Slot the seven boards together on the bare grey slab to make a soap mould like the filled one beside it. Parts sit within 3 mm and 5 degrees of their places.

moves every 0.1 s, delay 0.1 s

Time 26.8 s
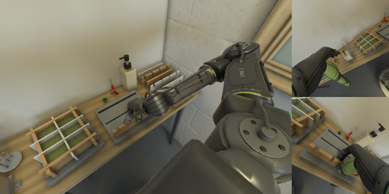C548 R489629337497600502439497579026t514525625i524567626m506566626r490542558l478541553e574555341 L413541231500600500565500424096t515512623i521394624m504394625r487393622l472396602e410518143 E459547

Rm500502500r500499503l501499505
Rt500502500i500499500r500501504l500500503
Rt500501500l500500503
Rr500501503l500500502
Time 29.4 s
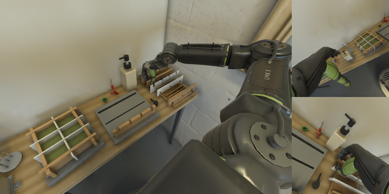C548 R508615394499600500440499580026t515526624i524567626m506568626r490540566l479539560e585550334 L413541231500600500565500424096t515512623i521394624m504394625r487393622l472396602e410518143 E459547

R515500547
R515499547
R514500546500500499500
R513501544
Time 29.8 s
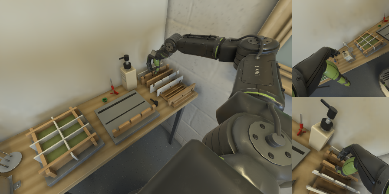C548 R515615415499600499439500580026t515526624i524567626m506568626r490540566l479539560e576550339 L413541231500600500565500424096t515512623i521394624m504394625r487393622l472396602e410518143 E459547

R511504536
R508508526
R505509514
R502507505
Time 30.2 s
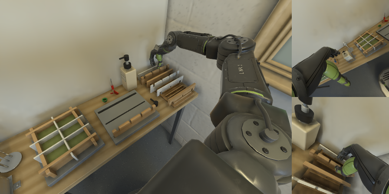C548 R518618426500600499439500579026t515526624i524567626m506568626r490540566l479539560e567553343 L413541231500600499565500424096t515512623i521394624m504394625r487393622l472396602e410518143 E459547

R500504501
hold
R500499499
hold
hold
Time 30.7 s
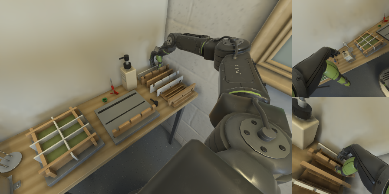C548 R519620427500600500439500580026t515526624i524567626m506568626r490540566l479539560e567554344 L413541231500600499565500424096t515512623i521394624m504394625r487393622l472396602e410518143 E459547

hold
hold
R500498499
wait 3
R500501499
R500504499
R500510500
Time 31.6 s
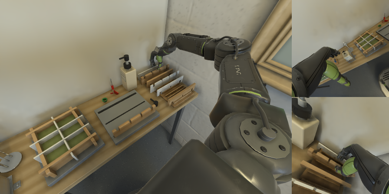C548 R519621427500600500439500580026t515526624i524567626m506568626r490540566l479539560e567554344 L413541231500600499565500424096t515512623i521394624m504394625r487393622l472396602e410518143 E459547

R500514500e495502502
R500515500
R500514500t500505500i500493500m500494500
R500511499
